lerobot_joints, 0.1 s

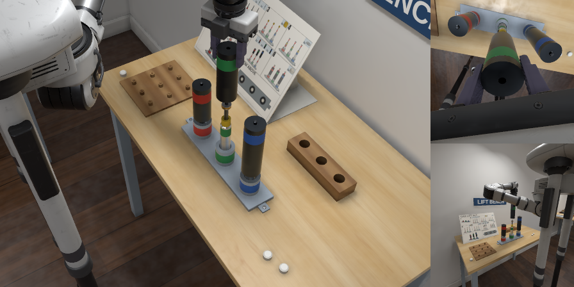R joints -54 104 65 126 63 102 79, 576 -72 366, 0 0 -100, 41 -91 0, 50. Torso joints 670. Base. Camera 67 -784 1074, 37 55 -75, 83 -55 0
{"j1.pos": -54.2, "j2.pos": 104.1, "j3.pos": 64.6, "j4.pos": 125.5, "j5.pos": 63.2, "j6.pos": 101.5, "j7.pos": 78.7, "grip.pos": 45, "t1.pos": 670.4, "forward.pos": 0.0, "left.pos": 0.0, "turn_left.pos": 0.0}

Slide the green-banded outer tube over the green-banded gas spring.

{"j1.pos": -54.1, "j2.pos": 104.0, "j3.pos": 64.6, "j4.pos": 125.5, "j5.pos": 63.3, "j6.pos": 101.5, "j7.pos": 78.7, "grip.pos": 36, "t1.pos": 670.5, "forward.pos": -0.2, "left.pos": 0.2, "turn_left.pos": 0.0}
